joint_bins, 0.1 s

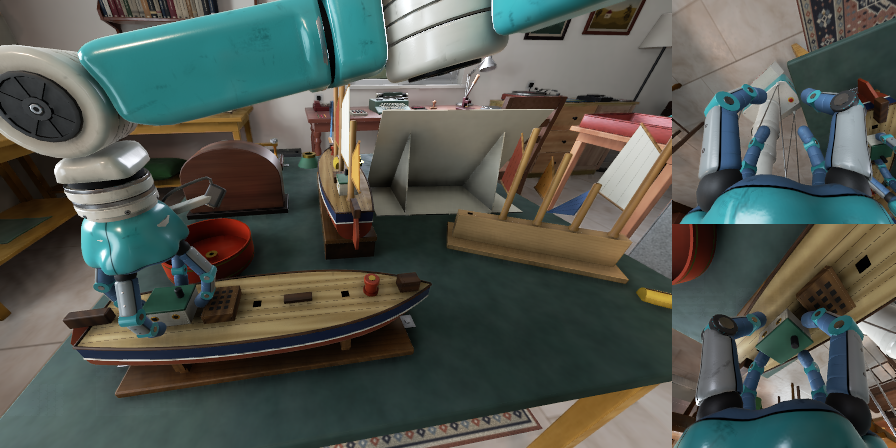R joints 79 11 -82 73 80 -78 -82, 428 38 102, -1 1 -100, -94 33 1, 54, tips 0 -34 123, 33 0 123, 0 34 123, -34 0 123. L joints 63 65 -74 125 -104 80 78, 356 250 145, 0 0 -100, 100 8 0, 53, tips 0 33 123, 33 0 123, 0 -34 123, -33 0 123. Torso joints 482. Base. Head -28 32. Camera 156 -42 337, 75 -40 -53, -47 -88 0

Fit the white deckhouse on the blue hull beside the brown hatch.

130 129 130 130 130 126 128 110 128 128 128 129 128 129 128 128 128 128 128 128 128 128 128 128 128 128 128 108 128 128 128 128 128 128 128 128 128 128 128 128 128 128 128 128 128 128
